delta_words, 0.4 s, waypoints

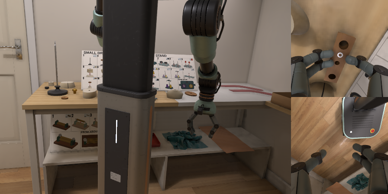R 263 384 856, 0 100 0, -89 0 45, 59, tips 0 -39 145, 12 38 146, -12 38 146. L -182 370 1451, 0 100 0, -47 0 88, 23, tips 0 21 129, 12 -19 130, -12 -19 130. Base. Camera 1151, 2 27 96, 100 -6 0

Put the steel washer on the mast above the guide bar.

R right 0 tipaway 0 open 1t500500500i500500500m500500500 L down 2 close 8t500495500i500505500m500504500 B500500500
